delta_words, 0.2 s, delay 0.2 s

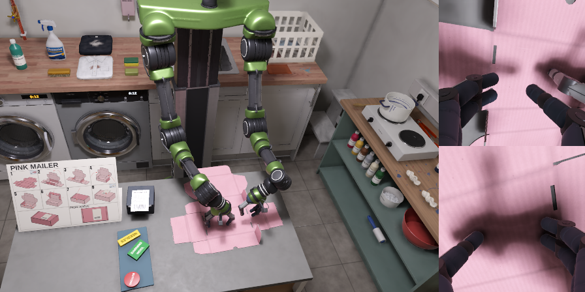R 122 1334 849, -1 100 0, -100 -1 -6, 71, tips 0 -45 145, 12 44 147, -12 43 147. L 252 1287 882, -20 98 -6, -93 -21 -29, 34, tips 0 26 146, 12 -25 147, -12 -25 146. Base. Camera 1354, 7 70 71, 100 -9 0

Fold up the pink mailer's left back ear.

R left 1 down 7 away 1 tipaway 0 close 4t500501501i500499500m500495501 L down 1 near 4 tipright 1t500500500i500500500m500500500 B500500500
